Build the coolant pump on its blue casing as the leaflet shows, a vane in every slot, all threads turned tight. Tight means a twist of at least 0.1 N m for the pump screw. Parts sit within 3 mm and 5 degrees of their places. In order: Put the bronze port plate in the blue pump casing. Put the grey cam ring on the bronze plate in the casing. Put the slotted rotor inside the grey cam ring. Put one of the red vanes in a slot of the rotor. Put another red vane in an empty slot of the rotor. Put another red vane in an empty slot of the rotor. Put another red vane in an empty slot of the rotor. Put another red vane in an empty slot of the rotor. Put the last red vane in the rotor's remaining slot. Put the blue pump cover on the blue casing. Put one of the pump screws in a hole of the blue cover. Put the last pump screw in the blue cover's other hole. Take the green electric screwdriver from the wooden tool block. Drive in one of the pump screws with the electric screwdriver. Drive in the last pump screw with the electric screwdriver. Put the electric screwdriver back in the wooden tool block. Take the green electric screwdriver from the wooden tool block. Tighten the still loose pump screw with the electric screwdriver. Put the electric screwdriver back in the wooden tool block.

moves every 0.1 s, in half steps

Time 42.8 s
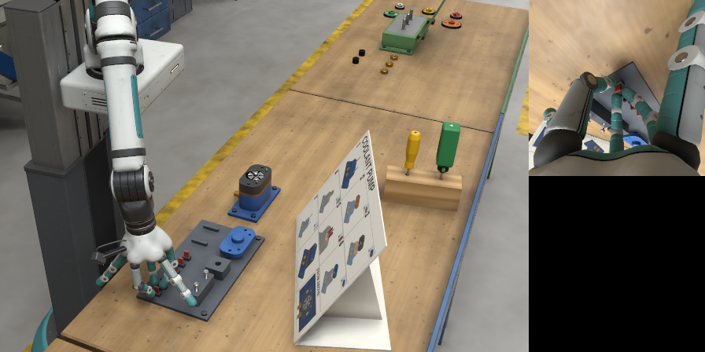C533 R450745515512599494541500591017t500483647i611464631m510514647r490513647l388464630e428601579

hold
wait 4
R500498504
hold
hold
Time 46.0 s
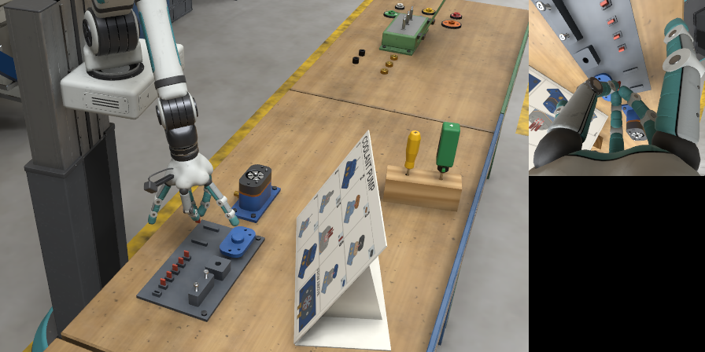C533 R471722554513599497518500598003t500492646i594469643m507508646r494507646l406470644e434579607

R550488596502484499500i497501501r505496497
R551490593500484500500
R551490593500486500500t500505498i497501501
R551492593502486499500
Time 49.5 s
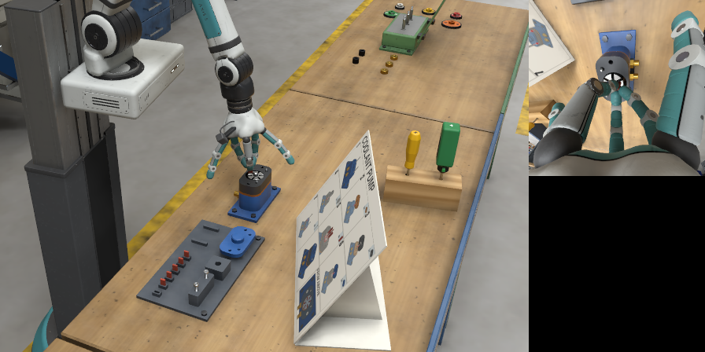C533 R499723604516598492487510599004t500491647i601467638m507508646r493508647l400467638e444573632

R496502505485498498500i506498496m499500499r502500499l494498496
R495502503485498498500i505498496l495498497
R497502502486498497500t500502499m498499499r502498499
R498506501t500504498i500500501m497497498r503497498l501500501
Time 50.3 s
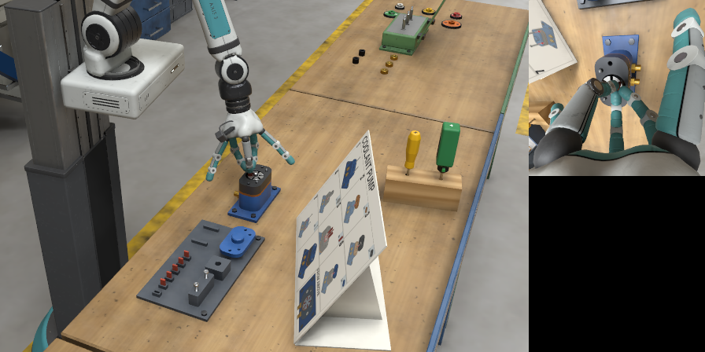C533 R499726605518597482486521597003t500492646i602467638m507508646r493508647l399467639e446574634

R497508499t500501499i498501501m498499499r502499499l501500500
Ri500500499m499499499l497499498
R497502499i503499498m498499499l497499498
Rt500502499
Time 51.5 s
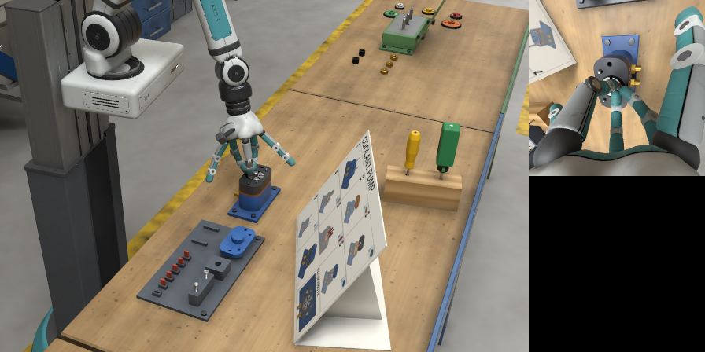C533 R499727605518597482487521597008t500489647i602466637m508510647r492509647l397466638e447574633

Rt500494500i506498496m502504500r498504500l494499495
R497498499i507498495l492498494
Ri507498495l493498494
R496498498i505499496l495498496
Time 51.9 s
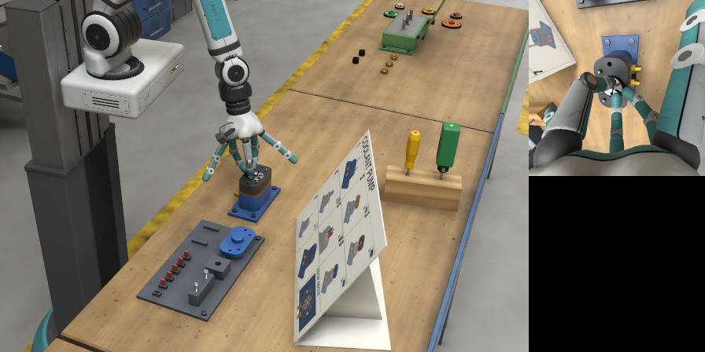C533 R499727605518597482486521597016t500484647i610464632m510513647r490513647l390464632e447574633

R493488493
R489478483500502500500
R474480455503508501500
R458488425506514499500
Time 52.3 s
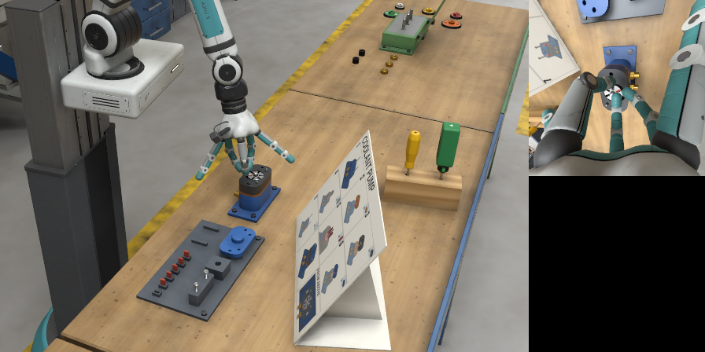C533 R495724598517597483490519598017t500484647i612464630m510513647r490513647l387463629e443573633

R449496409508516497500
R447498403506516499500
R447500403506516499500
R448502405506516499500
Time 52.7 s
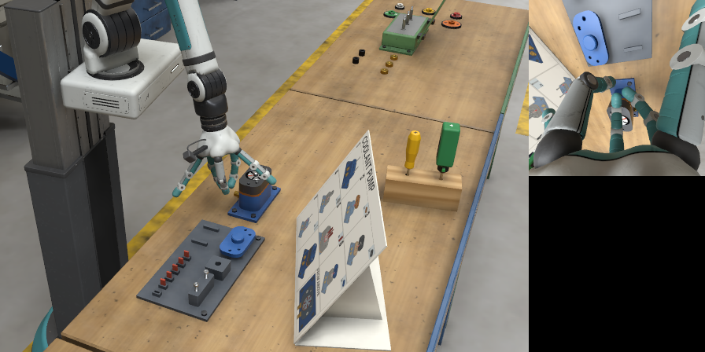C533 R484724577517598486503513599017t500484647i612464630m510513647r490513647l388463629e439574623

R447504406506516501500
R447506406506516501500
R447508406504518500500
R447512406504518500500
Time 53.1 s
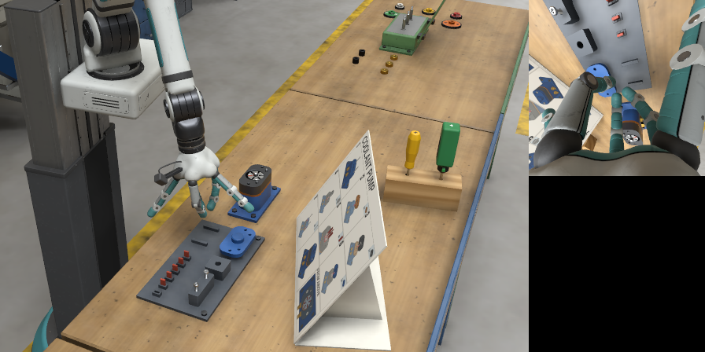C533 R472725557515598489516509598017t500484647i612464630m510513647r490513647l388463629e435577612

R448514408506516501500
R448516408506516501500
R449520409506518501500
R450524411504518500500
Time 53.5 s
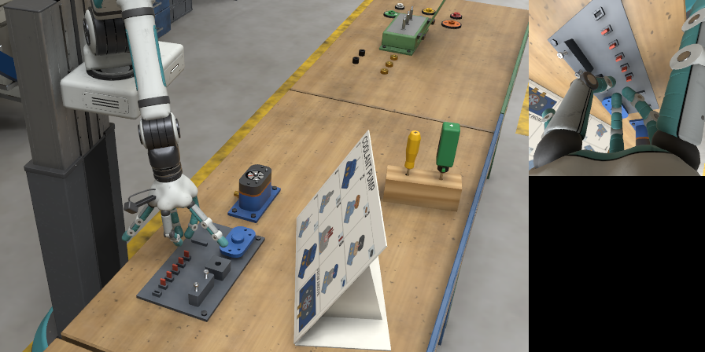C533 R461730536514599492529504596017t500484647i612464630m510513647r490513647l388463629e432584598

R454532418504516500500
R459540426506516501500
R470542448503512501500
R482538471500508500500
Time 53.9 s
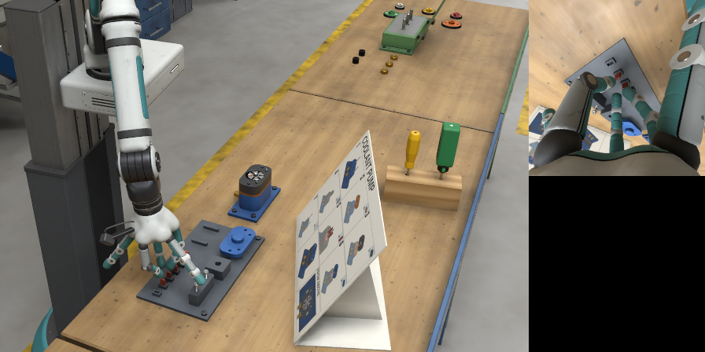C533 R453739522513599495538500592017t500484647i612464630m510513647r490513647l388463629e429594585

R494530490500506500500
R497524499
R499516503
R499512503
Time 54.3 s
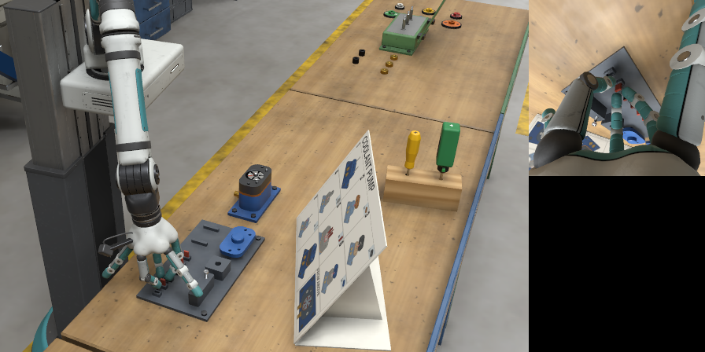C533 R453744521513599495540500592017t500484647i612464630m510513647r490513647l388463629e430599582

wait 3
R499498503
hold
hold
R499498503
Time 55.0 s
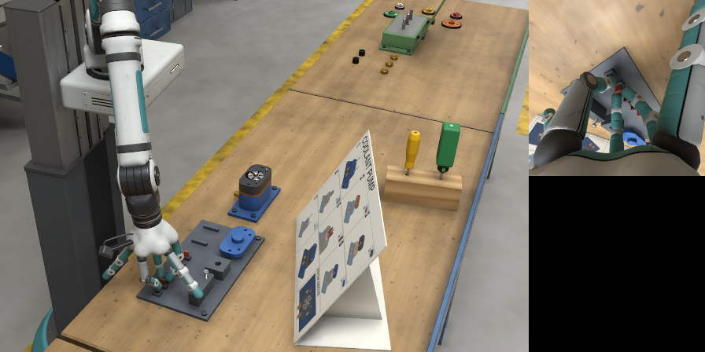C533 R453745521513599494540500592017t500484647i612464630m510513647r490513647l388463629e430599581

R500498504
hold
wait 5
R498496504t500503500m497497500r503497500
Rt500505500m496496500r504495500
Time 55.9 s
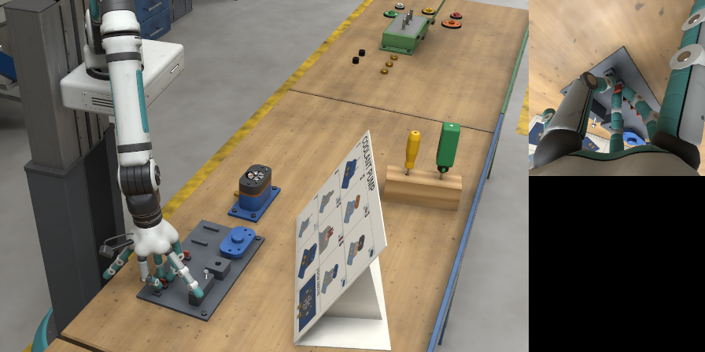C533 R453745521513599494540500592016t500484647i612464630m510513647r491513647l388463629e430599581

Rt500505500m496495499
Rt500501500m499498499r502498499
Rt500505498i499500501m497495498r504495497l501501501
Rt500501500i500500499m499499500r502498499l500500499
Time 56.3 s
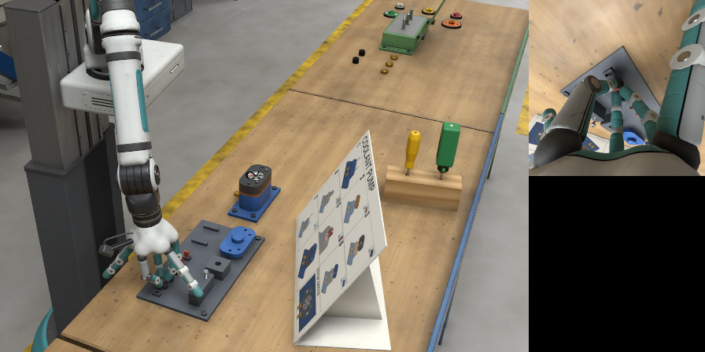C533 R453744521513599494540500592006t500489646i612464630m507509647r493509647l388463630e430599581

Rt500503498i499500500m497497498r503496498l501500501
R498496501t500505497i497501502m496495496r505494496l506502505
R498490501i495501504m496496496r505495496l506502505
R498480501i495501504m496496497r505495496l506502505
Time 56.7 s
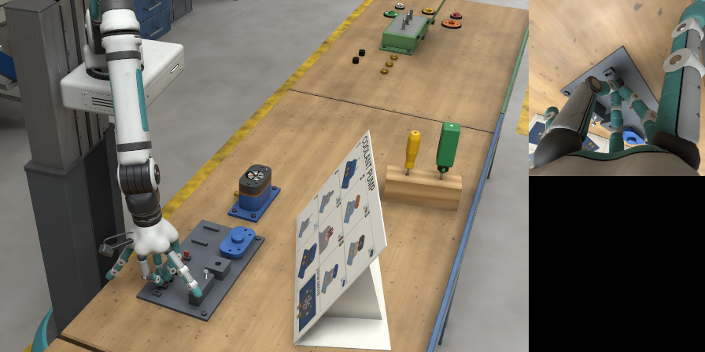C533 R453744521513599494540500592003t500491645i605466636m507507646r494507646l392465634e430598582

R499474503t500505497i496501503m495496497r505495496l506502505
R501468506500502500500t500506497m495495497l506502504
R508454521500506500500i499501501m495495496r505494496l506502504
R519444538501510502500l506502504
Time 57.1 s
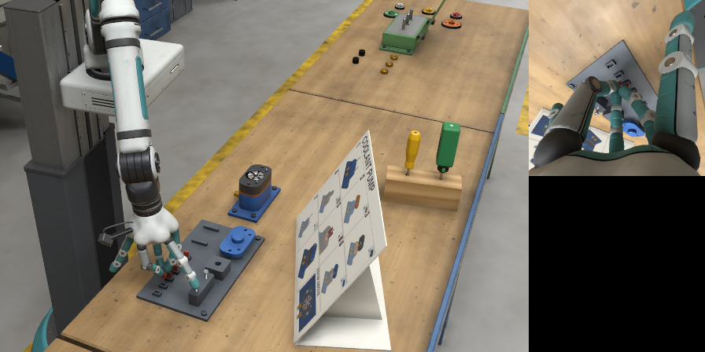C533 R453737523513599494542500591002t500491645i599468640m507507646r494507646l400467639e429593586

R532446560501512502500r505495496l507502504
R542456580500514500500t500505497m495496497l507502504
R548464588500516500500i499500500l506502503
R549470590502516499500m496496497r505496497l506502503
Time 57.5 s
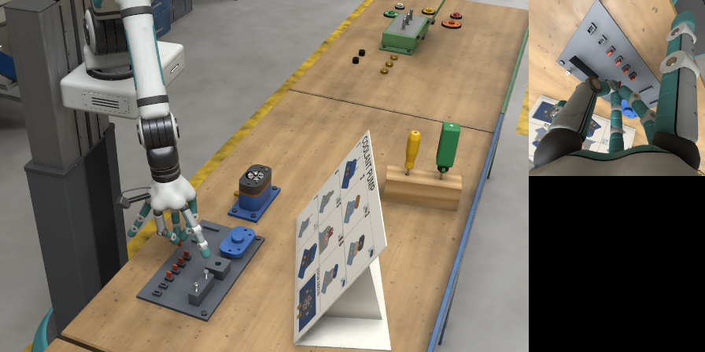C533 R462727538511599493552500586002t500491645i600468640m507507646r494507646l407470643e432583600

R550478592502516499500t500504498
R548482593500516500500i496501502
R551484593500516500500i495502503
R551486593502516499500i494502503
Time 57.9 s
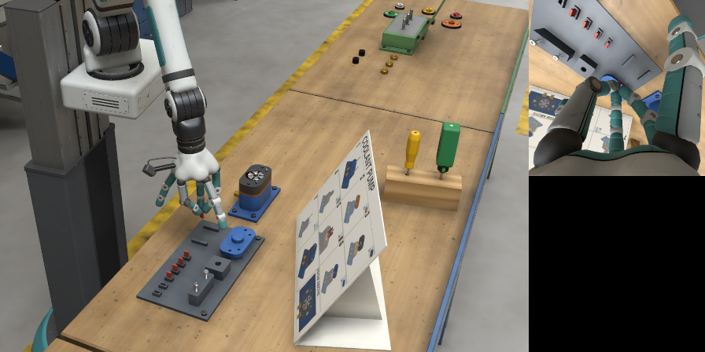C533 R473722558510599491562501578003t500491646i596469642m507507646r494507647l411471645e435577613

R550488592502516499500m496497497
R550490592502516499500t500504498i497501502l499500500
R550492592502516499500i498501501m496497498r504497497l499500499
R548494593502516499500l498500499
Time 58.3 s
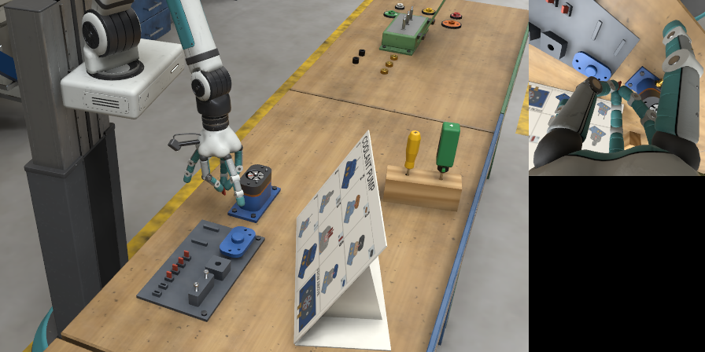C533 R485721579509599490571500570003t500491646i592470644m507507646r494507647l410471645e438573624

R550496592502516499500
R550498592502516499500t500503498i501499499r504496497
R545498585502516499500l499499499
R540500576502514499500i502499499l498499499
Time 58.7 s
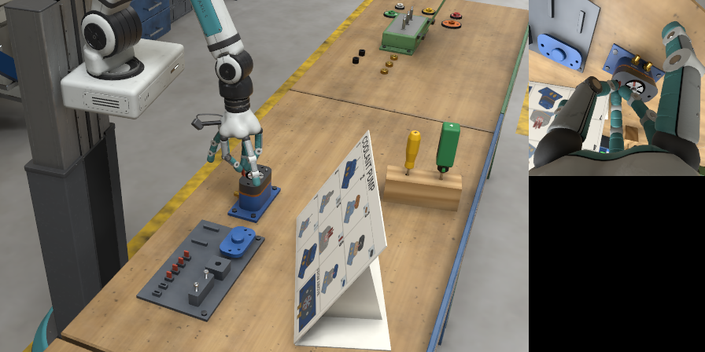C533 R496720599508599489579500561003t500491645i591470644m507507646r494507646l409471644e442572632

R530504557502510499500
R520506537502508499500t500504498l499500500
R509508518i499500500l501500501
R500510504i498501501m496496497r505495497l502501501
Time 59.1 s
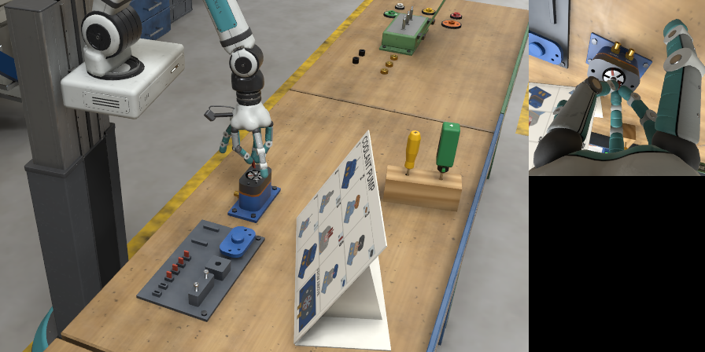C533 R501721608508599489583500557003t500491645i592470644m507507646r494507646l407470644e445573635

R497506499
hold
Rm496497497r504496497
Rt500503498i501500500l499499499
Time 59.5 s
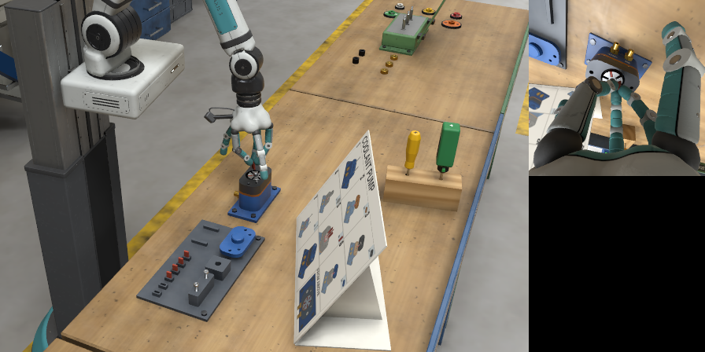C533 R501722608508599489582500557003t500491646i591471644m507507646r494507647l409471644e446574635

Rt500503499i502499499m497498498r504497497l498499499
Ri503499498l497499498
R496498498l497499499
R497498495i502499499
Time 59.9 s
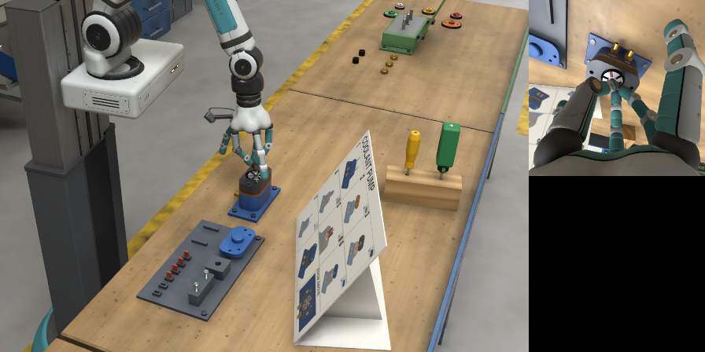C533 R501722608508599489582500557003t500491646i593470643m507507646r494507647l407470643e446574635

Ri502499499l498499499
R497500499t500502498i503499499r503497498l498499499
Rt500502499i503499498l497499498
Ri503499498m497498499r503498498l497499498
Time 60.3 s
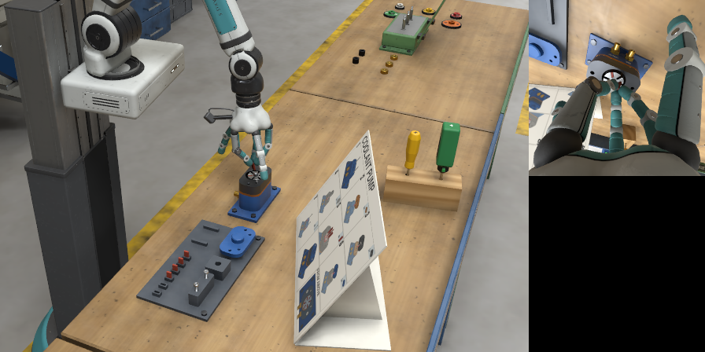C533 R501723608508599489582500557003t500490646i597469641m507507646r494507647l404469642e446574634

Rt500503498m497497498r504497497
Ri501500500l499500500
Rt500503499i499500501m497498498r504497498
Rt500503499m496497498l501501501
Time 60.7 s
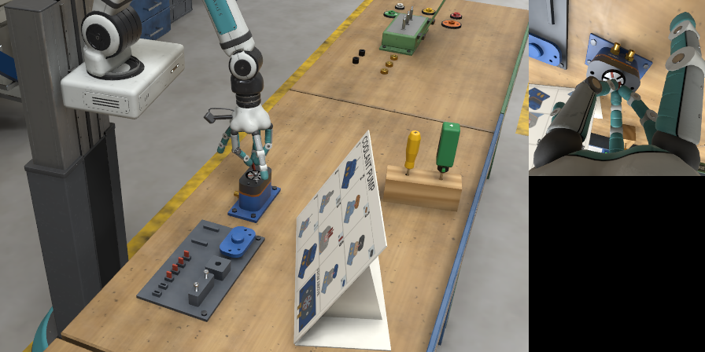C533 R501723608508599489582500557003t500490646i598468640m507507646r494507646l401468640e446574634

Rt500505498i498501501m496497497r504496497
Rt500504498i498501501m496497498r504496497l501500500
Rt500503499m497498498r504497498
R497500499498498504500t500502499i502499499m497499499r503498499
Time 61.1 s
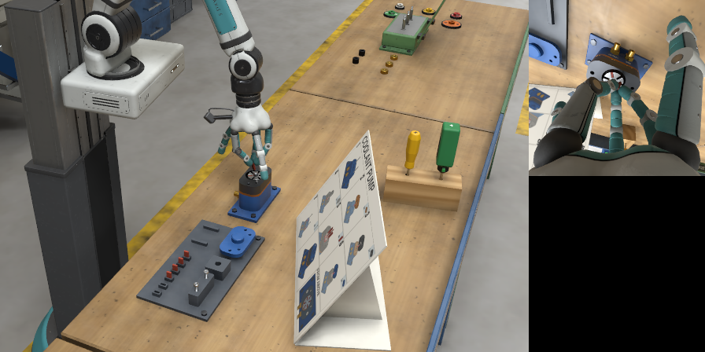C533 R501723608508599489582500557003t500491646i596469642m507507646r494507647l403469641e446574634

R500500500493496511500t500501499i504499497m498499499l497499498
R502502503490496518500i506498496r502498498l495498497
R502502503488496519500i506498496m498499499r502499498l493498496
R501502502490496518500t500501500i507498496r502499499l494498495
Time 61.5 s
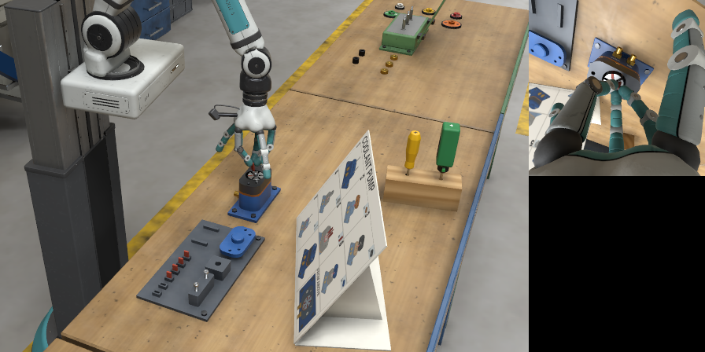C533 R501723608497598482580513559004t500490646i601467638m507508647r494507647l398467638e451576636

R501502502490496518500i505498496l496499496
R501504502492496514500t500502499i502499498m497498499r503498499l496499497
R498508501m498499499
R497508499
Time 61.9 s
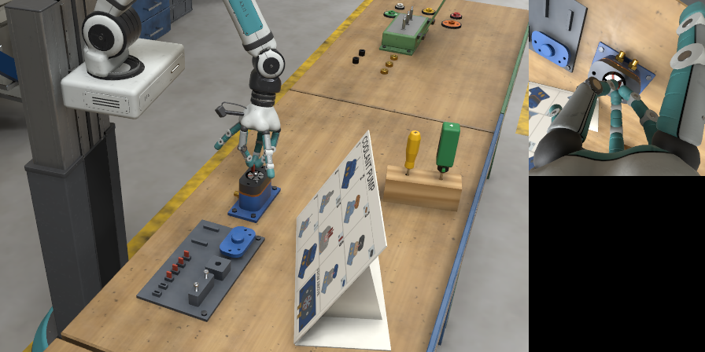C533 R502724608488597477577524560004t500490646i606465635m507508647r494507647l395466636e456578637

R497508499t500501500
R497508499i501500499l497499497
R497510499i502500498r502499499
R497510499i503499498l497499497
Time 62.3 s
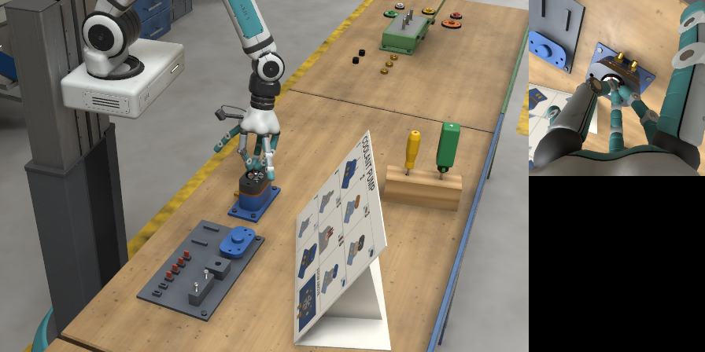C533 R501727608488597477577524560004t500490647i606465634m507508647r494507647l393465634e457579636

Rt500501499i503499498
hold
Ri501500499l495498496
Rm498500500
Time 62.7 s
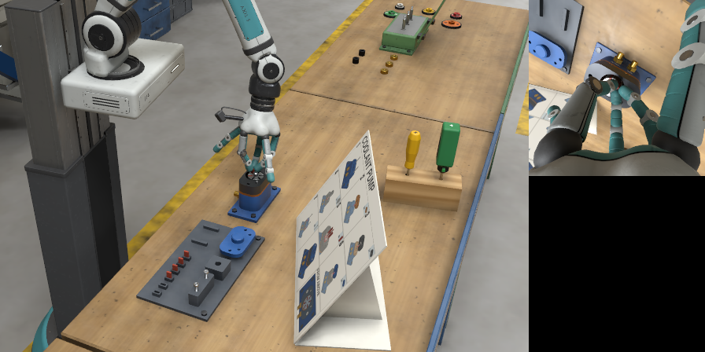C533 R501727608488597477577524560004t500490647i609465632m507508647r494507647l392465634e458579636

Rl497499497
Rt500501500m499500500r501500500l501500501
Rt500499500i500500501m500500499r500501500l503501503
hold
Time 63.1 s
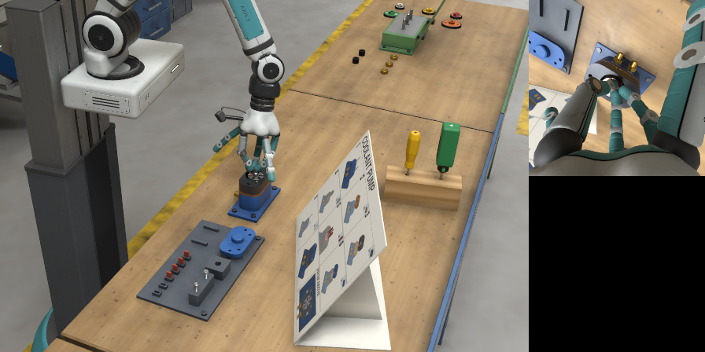C533 R501727608488597477577524560005t500489647i610464632m507508647r493508648l391464632e458579636

Rt500499500m501501500r499501500
Rt500498500
Rt500495500i501499499m502504500r497505500l498499498
Rt500495500i502499498m502505500r497505499l496499496
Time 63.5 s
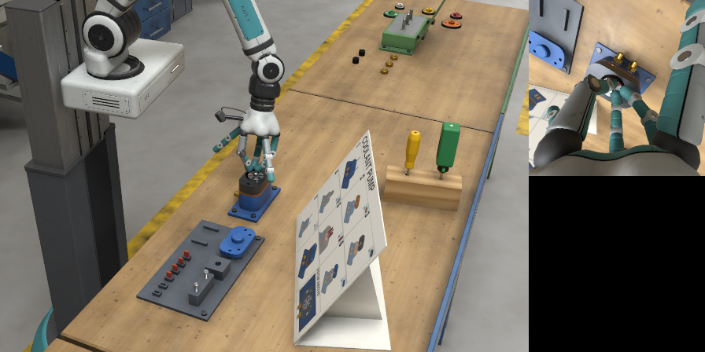C533 R501727608488597477577524560009t500487647i610464632m509509647r492509647l392465634e458579636

Ri502499498l496499496
hold
R499496498i502500498m500501500r500501500l497499498
R497486495i501500499l495498495
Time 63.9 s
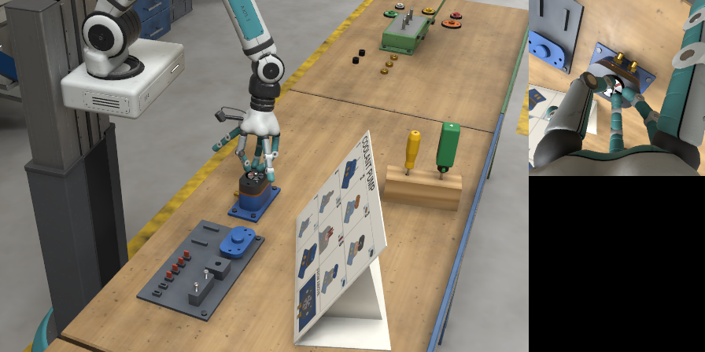C533 R501727608488597477577524560017t500483647i612464630m510513647r490513647l392465633e458579636

R493474493500498500500l496499496
R478468469503494498500l497499497
R464470438505490497500
R451478417505488497500
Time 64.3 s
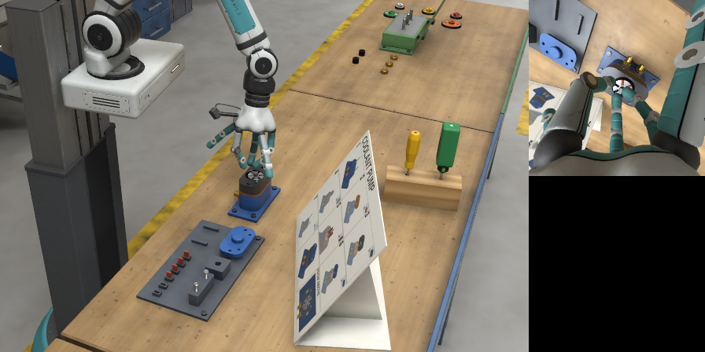C533 R497721601490597479574521563017t500483647i612464629m510513647r490513647l388463629e450576634

R448486412504486495500
R448492412506486494500
R448496412507486496500
R448498412505486497500
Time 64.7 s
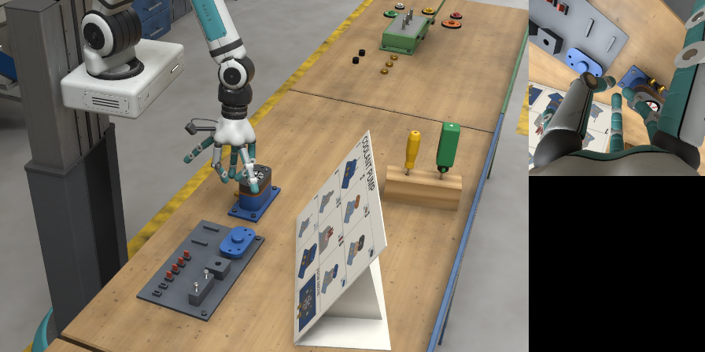C533 R486720582496598483568515572017t500483647i612464629m510513647r490513647l387463629e442574626

R450500411502486496500
R448504412502486496500
R447508415504486495500
R451510413504486495500
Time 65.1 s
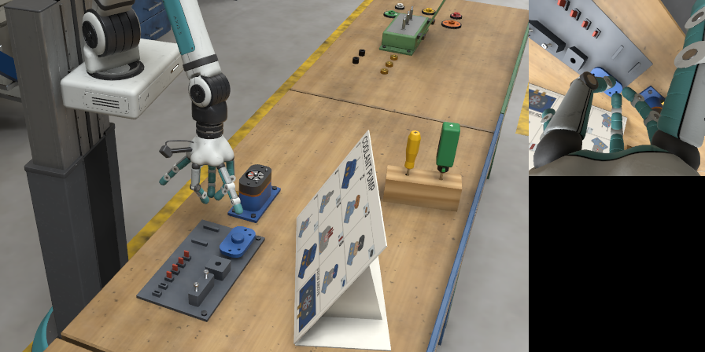C533 R476721563501599486560510579017t500483647i612464629m510513647r490513647l387463629e438576617

R449514414504486495500
R449518414502486496500
R450522416501486494500
R452530419503484493500
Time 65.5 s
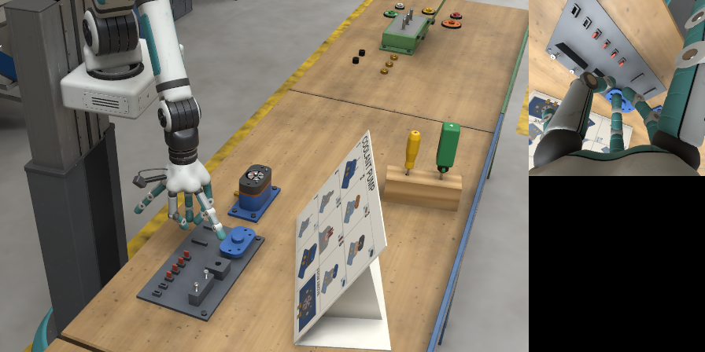C533 R465725544506599490552505585017t500483647i612464629m510513647r490513647l387463629e434581604

R452538422503484493500
R459546434501486494500
R468550449501490497500
R480546468501492497500
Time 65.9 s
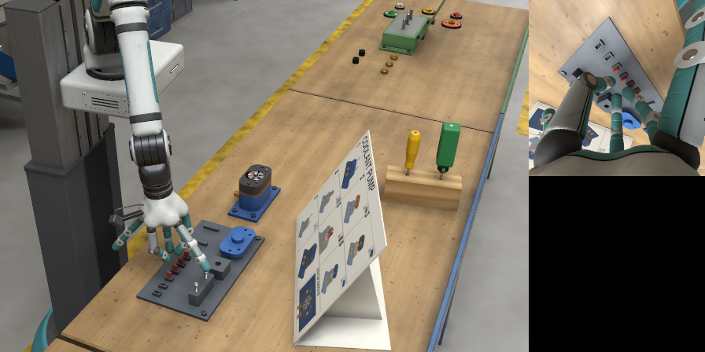C533 R456735529511599494543501590017t500483647i612464629m510513647r490513647l387463629e431590590

R491536485501494497500
R496528498499496498500
R498522504
R499516503
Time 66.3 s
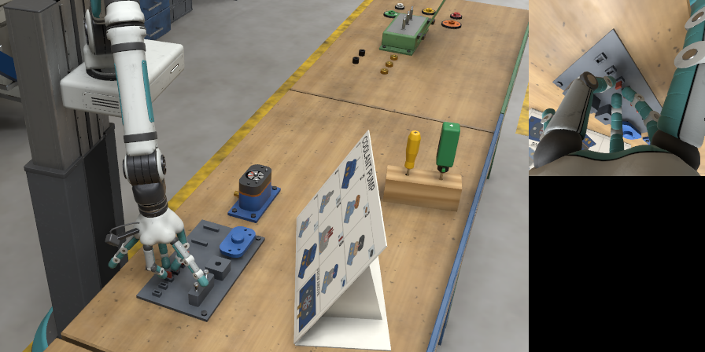C533 R455742527513599494540500592017t500483647i612464629m510513647r490513647l387463629e431596585

R498510501
R498504501
hold
R499498503
